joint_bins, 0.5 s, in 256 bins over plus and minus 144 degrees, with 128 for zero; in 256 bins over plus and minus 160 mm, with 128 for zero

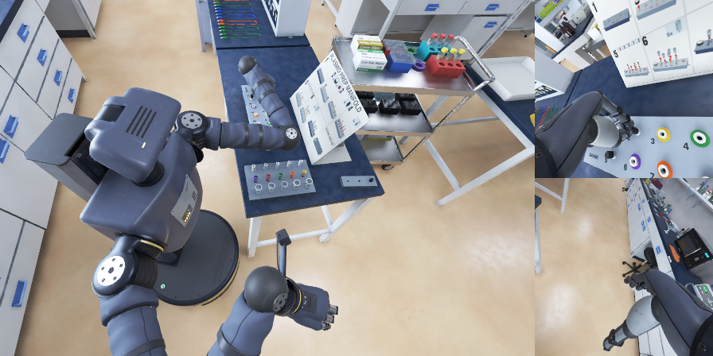R joints 105 53 -70 119 79 -98 62, 484 -200 1034, 0 0 -100, 100 0 0, 96, tips 15 -12 123, 21 106 124, 4 106 125, -13 107 122, -28 104 102. L joints 80 13 76 124 -54 -100 -72, 260 613 900, -1 0 -100, -58 -81 0, 0, tips 15 -40 124, 24 -51 126, 7 -51 125, -10 -40 66, -21 -39 59. Torso joints 542. Base. Camera 349 -263 1663, -1 51 -86, 98 17 9

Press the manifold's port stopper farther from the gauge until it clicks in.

128 128 128 128 128 128 128 255 128 128 128 128 128 128 128 128 128 128 128 128 128 128 128 127 128 129 128 129 129 128 0 129 120 125 126 132 126 127 133 126 128 128 124 129 128 126 128 128 128 128
